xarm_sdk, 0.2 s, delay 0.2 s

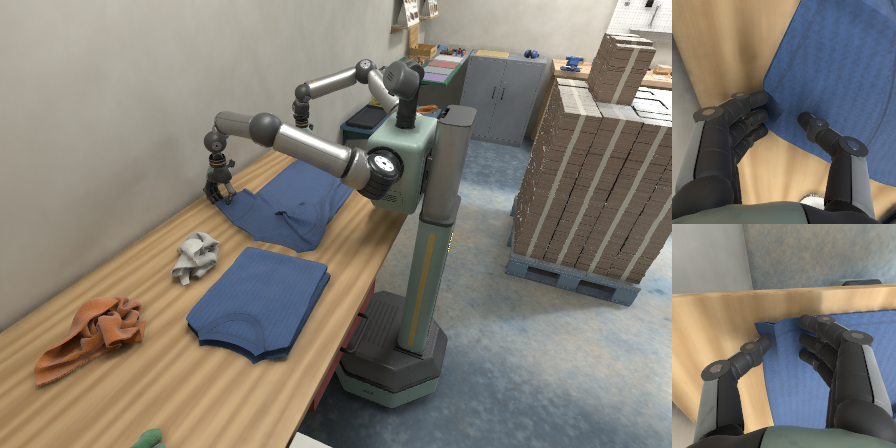R 572 -278 878, -6 0 -100, -100 -4 6, 31, tips 0 -24 143, 23 25 146, 0 25 146, -23 25 146. L 669 226 878, 3 0 -100, -100 4 -3, 34, tips 0 25 143, 23 -27 146, 0 -27 146, -23 -26 146. Base. Camera -205 1251 1635, 30 -77 -55, -92 -39 3
right.set_servo_cartesian([572.0, -278.1, 878.2, 176.7, -0.1, -88.0])
right.set_gripper_position(211)
right.move_thumb(0.0, -23.7, 143.1)
right.move_index(23.0, 25.1, 145.8)
right.move_middle(0.0, 25.2, 145.6)
right.move_ring(-23.0, 24.8, 145.9)
left.set_servo_cartesian([668.7, 225.8, 878.0, -178.5, 0.1, -92.5])
left.set_gripper_position(231)
left.move_thumb(0.0, 25.3, 143.1)
left.move_index(23.0, -26.6, 145.7)
left.move_middle(0.0, -26.7, 145.7)
left.move_ring(-23.0, -26.0, 145.8)
base.move(0.0, 0.0, 0.0)

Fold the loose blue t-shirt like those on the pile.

right.set_servo_cartesian([566.1, -278.3, 876.5, 176.0, -0.3, -88.0])
right.set_gripper_position(118)
right.move_thumb(0.0, -16.5, 142.6)
right.move_index(23.0, 18.7, 145.5)
right.move_middle(0.0, 18.9, 145.4)
right.move_ring(-23.0, 18.6, 145.6)
left.set_servo_cartesian([664.0, 226.8, 875.6, -178.1, 0.0, -92.5])
left.set_gripper_position(128)
left.move_thumb(0.0, 17.2, 142.6)
left.move_index(23.0, -20.2, 145.4)
left.move_middle(0.0, -20.2, 145.4)
left.move_ring(-23.0, -19.3, 145.4)
